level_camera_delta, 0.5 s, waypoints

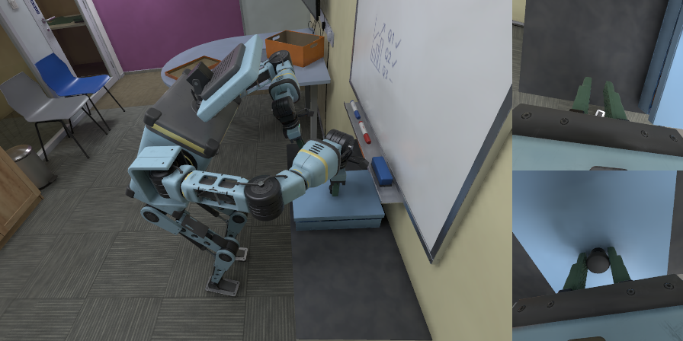R 188 760 733, -1 100 1, -8 1 -100, 33. L 104 743 977, 33 94 -1, -5 0 -100, 21. Base. Camera 855, -8 65 75, 99 13 0

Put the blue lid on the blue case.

R501509499500500500467 L500500500 B500500500
